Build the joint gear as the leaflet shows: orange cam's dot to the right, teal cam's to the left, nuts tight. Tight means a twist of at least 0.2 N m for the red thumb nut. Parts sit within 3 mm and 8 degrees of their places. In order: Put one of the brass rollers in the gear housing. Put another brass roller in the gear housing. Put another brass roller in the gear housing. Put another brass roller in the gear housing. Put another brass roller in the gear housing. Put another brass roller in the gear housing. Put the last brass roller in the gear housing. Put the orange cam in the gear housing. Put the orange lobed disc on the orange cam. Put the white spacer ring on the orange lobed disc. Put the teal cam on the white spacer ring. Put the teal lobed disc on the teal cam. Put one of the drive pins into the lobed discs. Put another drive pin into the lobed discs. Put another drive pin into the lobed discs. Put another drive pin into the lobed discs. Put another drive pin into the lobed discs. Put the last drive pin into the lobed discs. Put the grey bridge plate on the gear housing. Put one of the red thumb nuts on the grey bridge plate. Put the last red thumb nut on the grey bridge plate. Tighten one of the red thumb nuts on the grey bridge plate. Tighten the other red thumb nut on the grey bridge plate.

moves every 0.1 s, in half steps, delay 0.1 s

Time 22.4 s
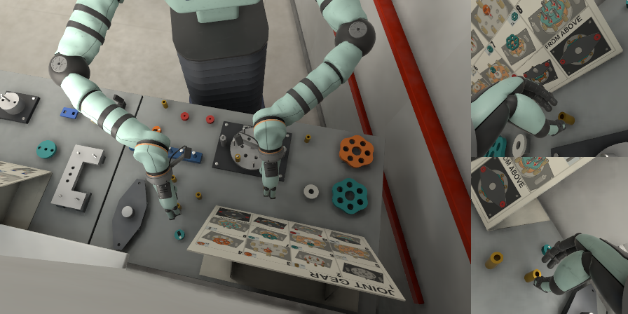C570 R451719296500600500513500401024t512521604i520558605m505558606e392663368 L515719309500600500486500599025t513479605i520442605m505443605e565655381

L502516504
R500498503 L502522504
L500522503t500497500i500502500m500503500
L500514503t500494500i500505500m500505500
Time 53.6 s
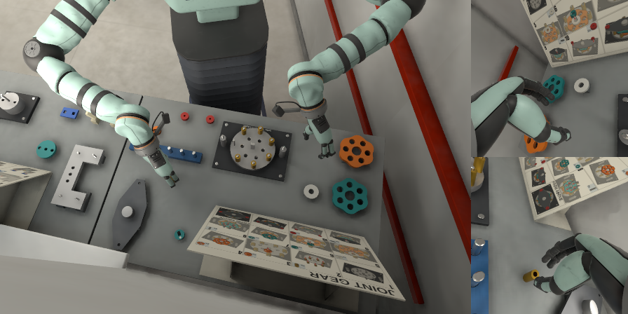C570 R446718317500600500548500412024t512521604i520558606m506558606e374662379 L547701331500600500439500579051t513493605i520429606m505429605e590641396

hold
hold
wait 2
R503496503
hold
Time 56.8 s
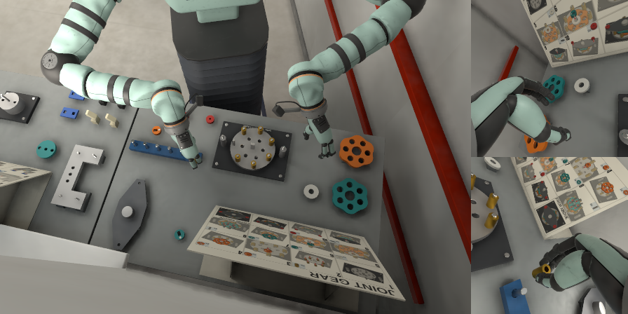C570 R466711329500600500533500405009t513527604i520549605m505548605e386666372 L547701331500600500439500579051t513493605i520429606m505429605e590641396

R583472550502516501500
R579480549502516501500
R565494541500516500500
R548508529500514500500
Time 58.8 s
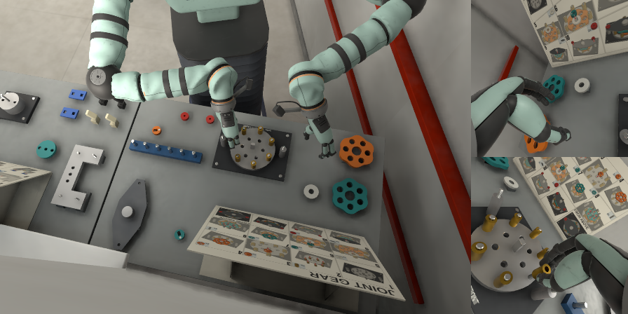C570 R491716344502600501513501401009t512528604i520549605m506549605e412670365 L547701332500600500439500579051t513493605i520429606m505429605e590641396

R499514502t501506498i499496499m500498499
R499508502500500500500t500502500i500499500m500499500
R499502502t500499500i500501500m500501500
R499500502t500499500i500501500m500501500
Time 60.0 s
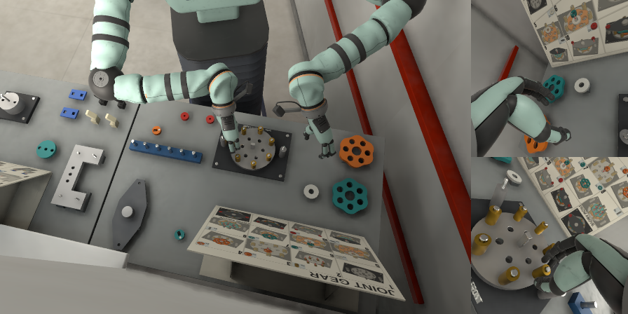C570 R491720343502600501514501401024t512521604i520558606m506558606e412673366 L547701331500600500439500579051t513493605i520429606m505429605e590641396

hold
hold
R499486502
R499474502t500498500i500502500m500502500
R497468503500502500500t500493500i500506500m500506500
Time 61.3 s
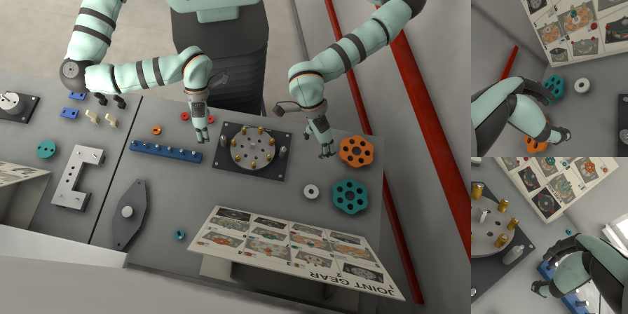C570 R469711349502600500493500400036t512515604i520564606m506564606e394666369 L547701332500600500439500579051t513493605i520429606m505429605e590641396

R400518527500522503500
R399520525500522503500
R402522525500520503500
R413526524500520503500
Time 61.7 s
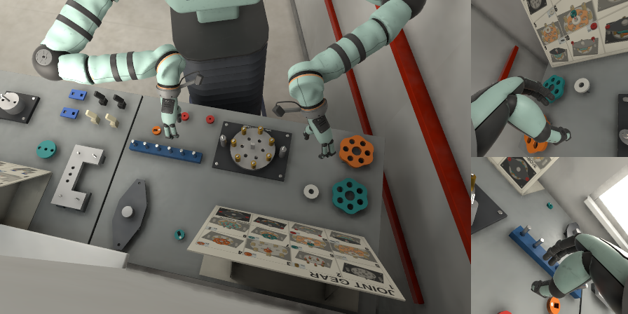C570 R446715354501600500476500403036t512514604i520564606m506564606e377665378 L547701331500600500439500579051t513493605i520429606m505429605e590641396

R427528520502518501500
R453526513502514501500
R476520507500508503500
R492510504500504503500
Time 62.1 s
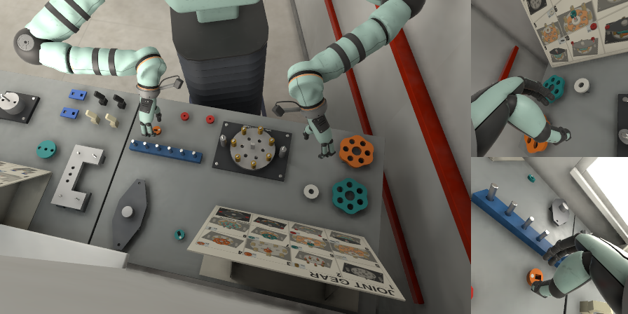C570 R431722358501600500464500407036t512514604i520564606m506564606e366663388 L547701332500600500439500579051t513493605i520429606m505429605e590641396

hold
hold
hold
hold
hold
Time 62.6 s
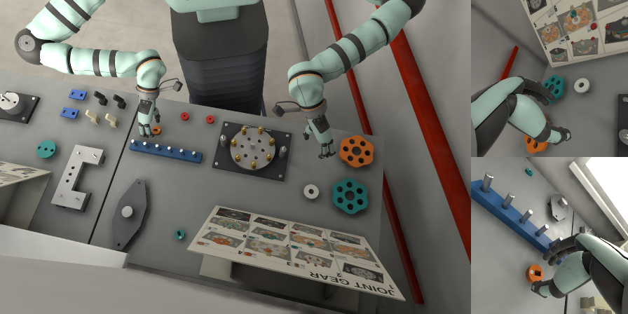C570 R429723358500600500462500407036t512514604i520564606m506564606e366664388 L547701332500600500439500579051t513493605i520429606m505429605e590641396

R502498501
hold
R502496501
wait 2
R502506504
R502512504
R502514501498500499500
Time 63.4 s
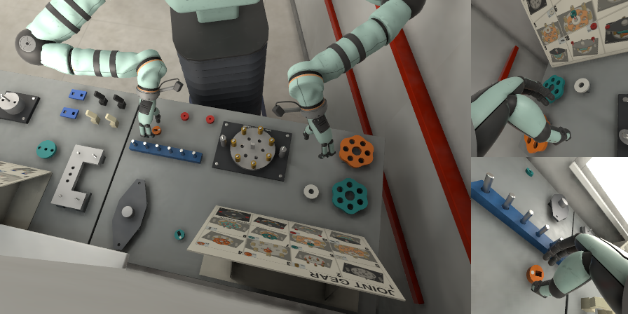C570 R430724358500600500462500407036t512514604i520564606m506564606e366665388 L547701331500600500439500579051t513493605i520429606m505429605e590641396

R502514501
R500510503e504502495
R500504503t500503500i500496500m500496500e504498495
Rt500506500i500494500m500494500
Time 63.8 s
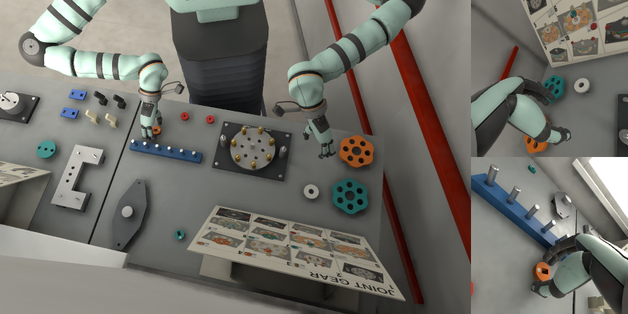C570 R430728358500600500462500407036t512514604i520564606m506564606e367666388 L547701332500600500439500579051t513493605i520429606m505429605e590641396

R500498503i500494500m500494500
Rt500505500i500494500m500494500
Rt500504500i500494500m500494500
Rt500499500m500496500
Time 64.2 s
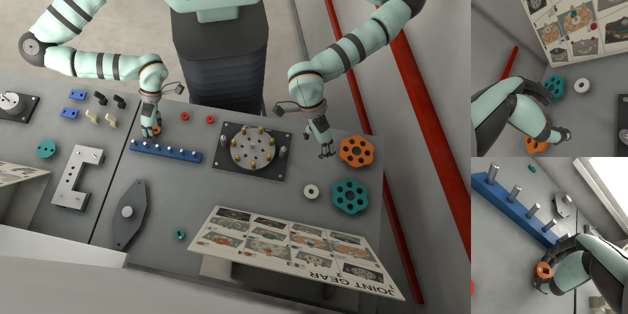C570 R430728358500600500462500407025t512520604i520557606m506557606e367666388 L547701332500600500439500579051t513493605i520429606m505429605e590641396

Rt501507498i499496498m499497498
Rt502516496i499494498m499495497
Rt502522493i499493497m499493496
Rt502519494i499492497
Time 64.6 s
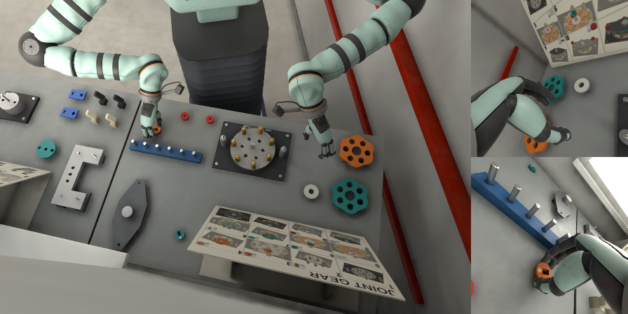C570 R430728358500600500462500407022t513520604i520555605m505555605e367666388 L547701331500600500439500579051t513493605i520429606m505429605e590641396

Rt501519495i499490497m500491497 Lt500502500i499497500m500504499
Rt501518495 Lt500507500i497491500m499515491
Lt500513500i495485500m499531475
Lt500515498i495486498m500528463
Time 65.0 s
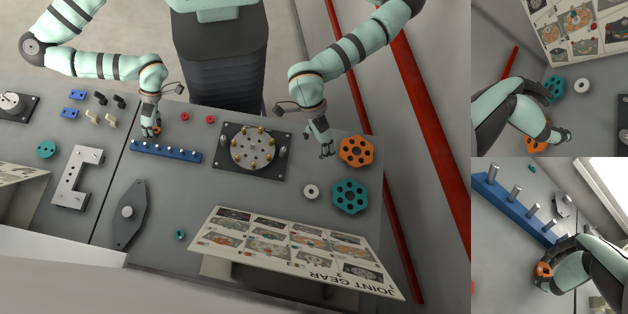C570 R430728358500600500462500407020t513522604i521555605m505555605e367666388 L547701331500600500439500579052t513495605i519426606m505435602e590641396

Lt500511498i495491498m501516469
Lm501504483
Lm500501494
hold
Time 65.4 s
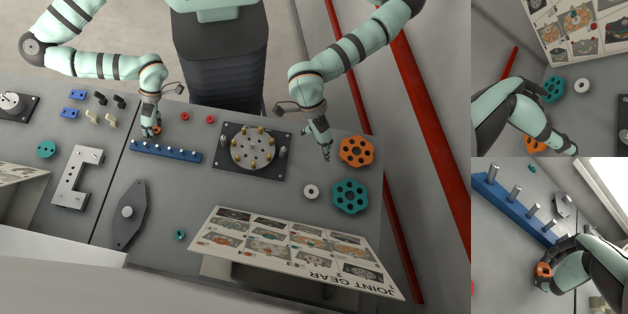C570 R430728358500600500462500407020t513522604i521555605m505555605e367666388 L547701331500600500439500579061t513510603i513411604m505463565e590641396

Lt500493501i500503501
R502490501 L506494502500494500500t500487502i500508502
R502482501500496500500 L515490504500488500500t500485501i500511501
R504476501500486500500 L532498508500480500500t500488500i500512500
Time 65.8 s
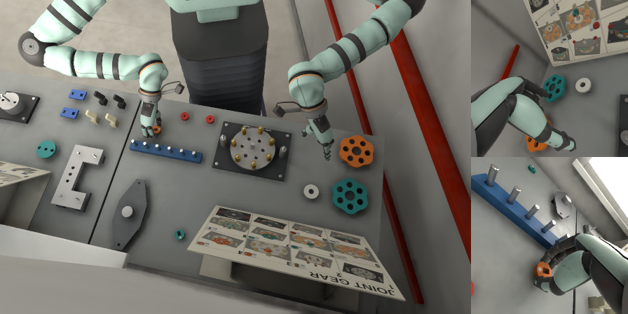C570 R430727358500600500463500407020t513522604i521555605m505555605e367666388 L548701332500600500436500577049t513502605i513417605m505464563e590641396

R511472499500476500500 L548510511500472500500t500501500i500504500
R520472498500468500500 L559520510500468500500t500494500i500507501m500500498
R524474496500464500500 L564526511500468500500t500497500i500503500m500500499
R528476494500464500500 L568530512500468500500t500499500i500502500
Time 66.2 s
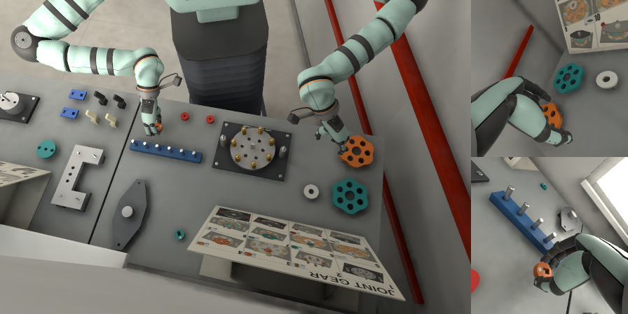C570 R433722358500600500482500402020t513522604i521555605m505555605e365662389 L559704333500600500421500562036t513494605i513427606m505464562e593641398

R531478494500464500500 L568534512501468498500t500496500i500505500m500500499
R534480494500464500500 L568534512501468498500t500493500i500508500m500500497
R536480494500466497500 L564536511500470500500
R536482494500466497500 L556536510498470499500t500503500i500497500m500500502
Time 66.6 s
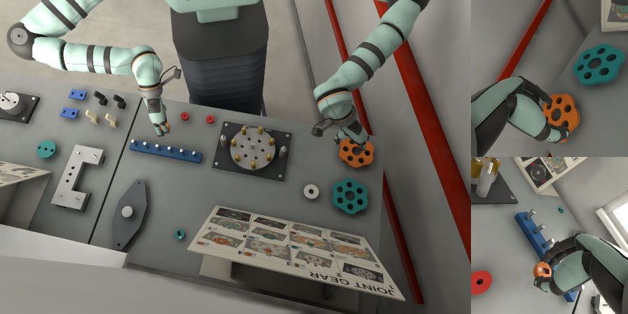C570 R440717356500600500510500401020t512522604i521555605m505555605e365658388 L574712335500600501409499540027t513488605i513433606m505464560e596643401

R536482494500464500500 L546534510498472499500
R538484492500464500500 L531526507500480500500
R538484492498464499500 L515518504500488500500
R538486492501464498500 L503508503
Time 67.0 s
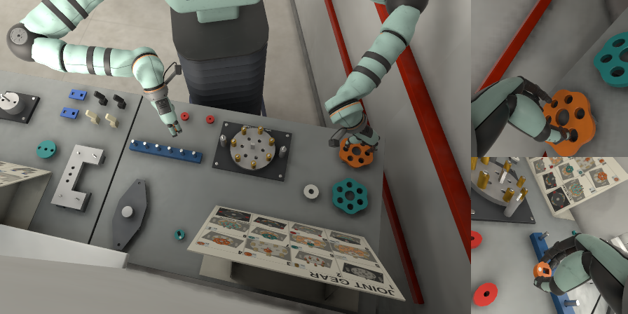C570 R449714354500600500537500407020t512522604i521555605m505555605e367657385 L583720337499600500403499523033t513492605i513429606m505464562e596647402

R539486493501464498500e517486480 L500500503
R539486493498464499500
R540484492498466499500
R540486492500466500500
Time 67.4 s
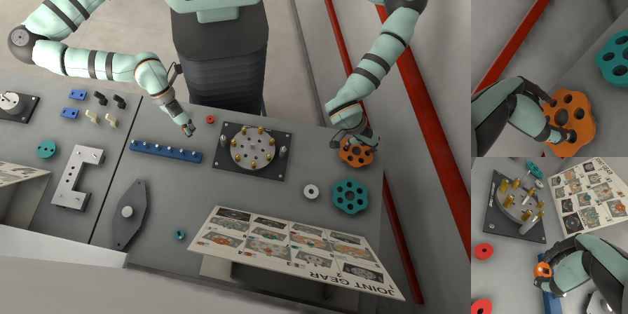C570 R458712352500600500561500421020t512522604i521555605m505555605e370654381 L583720337500600500402500522034t513493605i513429606m505464562e596648402

R540486492501464498500
R542486493501464498500
R540488492500464500500
R540488492500464500500
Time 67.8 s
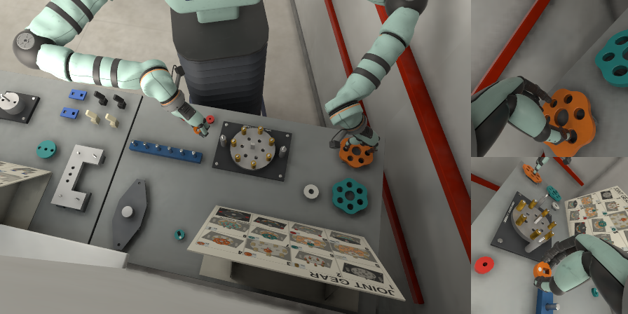C570 R467709350500600501580500441020t512522604i521555605m505555605e375652376 L583720337500600500403500522034t513493605i513429606m505464562e596648402

R540486492498464499500
R540486492498464499500
R540486492500464500500
R539486493500466500500
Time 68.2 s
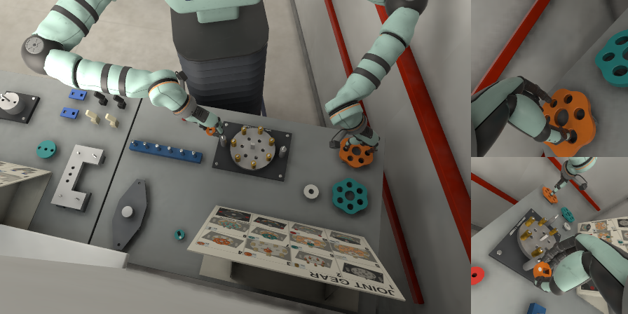C570 R477707347500600500594500465020t512522604i521555605m505555605e383651371 L583720337500600500403500522034t513493605i513429606m505464562e596648402

R539488493498464499500
R538490492498464499500
R538490492500464500500
R536490494500464500500
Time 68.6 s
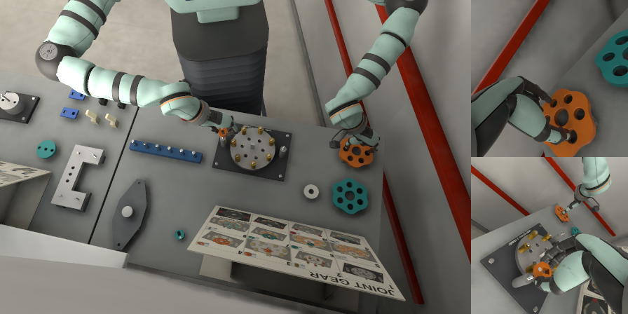C570 R485705345500600500600500492020t512522604i521555605m505555605e392651366 L583720337500600500403500522034t513493605i513429606m505464562e596648402

R536492494498466499500
R534494494498466499500
R531496494500464500500
R531498494500464500500
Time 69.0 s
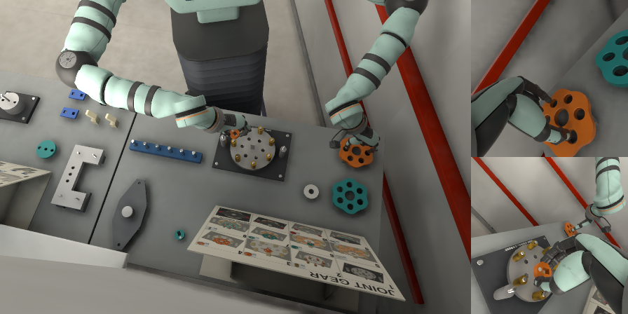C570 R494704343500600500598500520020t512522604i521555605m505555605e402654363 L583720337500600500403500522034t513493605i513429606m505464562e596648402

R531500494498464499500i497489497
R527504496498466499500
R525506498500466500500
R523510498500464500500
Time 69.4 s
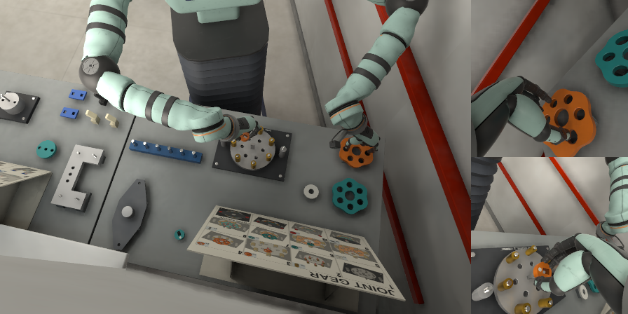C570 R500705342500600501589500546020t512522604i519555605m505555605e414657361 L583720337500600500403500522034t513493605i513429606m505464562e596648402

R518514497497464500500
R514518499497466500500
R510522500500468500500
R503520503500478500500
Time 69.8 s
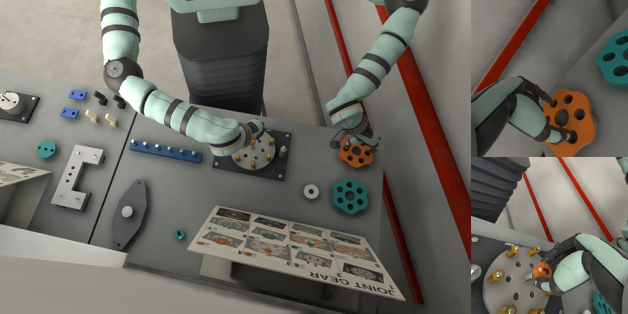C570 R505709341500600501573499569021t512521604i519555605m505555605e427660361 L583720337500600500403500522034t513493605i513429606m505464562e596648402

R499512502497490500500
R496504502497496500500
hold
R497498503
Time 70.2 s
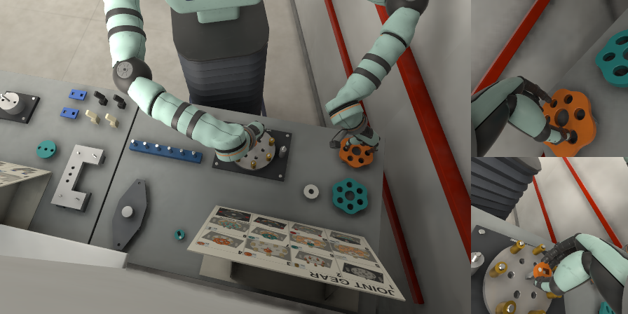C570 R505712341500600500567500574021t512521604i519555605m505555605e432661362 L583720337500600500403500522034t513493605i513429606m505464562e596648402

hold
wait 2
R496496502
hold
hold
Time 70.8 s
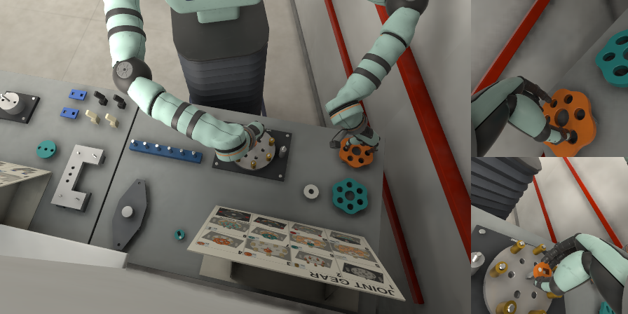C570 R505712340500600500567500574021t512521604i519555605m505555605e432662362 L583721337499600500403499522034t513493605i513429606m505464562e596648402

hold
R496502505503494503500
R498508506505488504500
R499508504
R499508502
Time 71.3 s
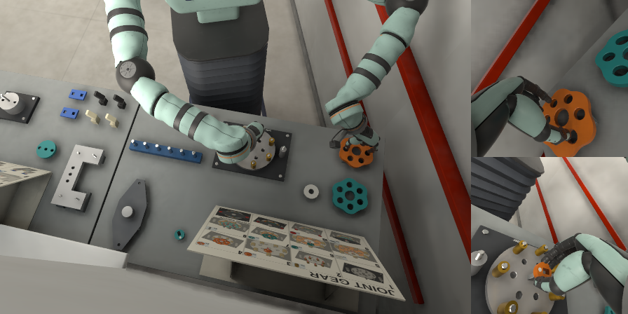C570 R505714341498600502564499577021t512521604i519555605m505555605e435662363 L583720337500600500403500522034t513493605i513429606m505464562e596648402

R496506502
R496502502
hold
R497498503
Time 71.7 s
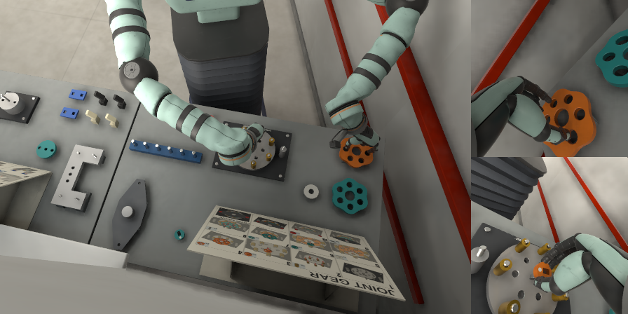C570 R505716341498600502563499578021t512521604i519555605m505555605e436663363 L583720337500600500403500522034t513493605i513429606m505464562e596648402

hold
hold
R499504502 L496504502
R499512502t500519494i499490497m500492497 L495512503
R497516503 L497516503
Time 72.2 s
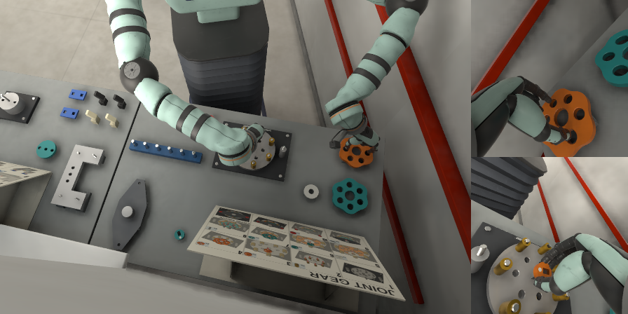C570 R505716341498600502563500578021t512522604i519555605m505555605e436663364 L583721337499600500403499522034t513493605i513429606m505464562e596648402

R497520503 L499516502
R497520503 L497510503
R497514503 L497504503t500499500i500501500
R497506503 Lt500497500i500503500
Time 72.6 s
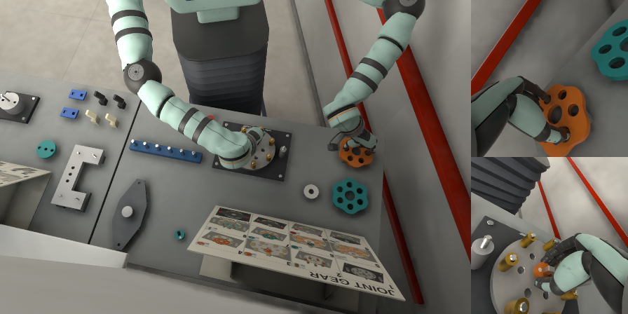C570 R505721341498600502563499578020t511522604i520555605m505555605e437666364 L583725337500600500403499522034t513493605i513429606m505464562e595651401

R497502503t501514496i499492498m500494498 L499500502
R499502502t501505499i500497499m500498499 Li500504500
Rt500499500i500501500m500501500 Li500504500
Rt500499500i500501500m500501500 Li500505500
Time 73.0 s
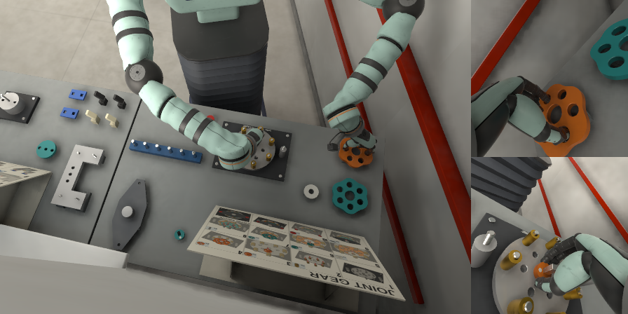C570 R505723341498600502563500578021t511521604i520555606m505555605e438667365 L583725337499600500403499522032t512492605i513431606m505464562e595651401

Rt500499500i499502500m500502500 Lt500501500i500505500
Rt500498500i500502500m500502500 Li500502500
Rt500495500i500507500m500506500 Lt501493499i501508498m500500499
Rt501494500i500507500m500508500 Lt501485499i501515497m500500497
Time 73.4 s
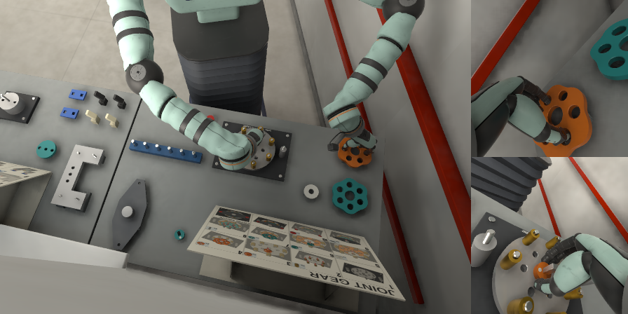C570 R505723341498600502563500578026t511519604i520557606m505558605e438667365 L583725337499600500403499522032t512493605i513435606m505464562e595651401

Rt501497500m500508500 Lt502479497i502519495
Rt501499500m500504500 Lm500500497
R497496503m500499500 L497498503t502478497i502519495m500500497
R497486503m500498500e503488497 L497492503500500497500t501480497
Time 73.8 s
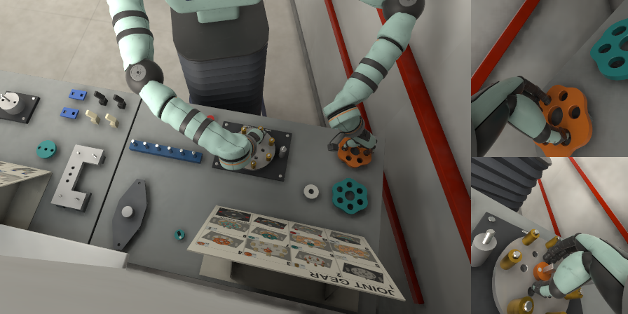C570 R505723341498600502563500578038t512514604i520564606m505566605e438667365 L583725337499600500403499522028t512491604i513437605m505463559e595651401

R497474503 L496484502i502520495m500500497
R496464502 L489472501498506499500
R496462502 L479460503500514500500
R492464501500510500500 L455452504500524500500m500500498
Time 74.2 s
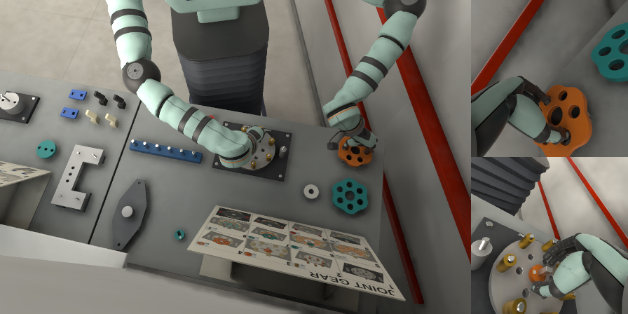C570 R505719341498600502563500578037t512514604i520564606m505564605e436664364 L582723337500600500403500524028t512491604i513437605m505463556e596649402

R484470494500520500500 L431452505500530500500
R473478486501528498500 L412458506500532500500
R464484478501534498500 L404466507503532500500m500499499
R459488474500536500500 L401472507503530500500
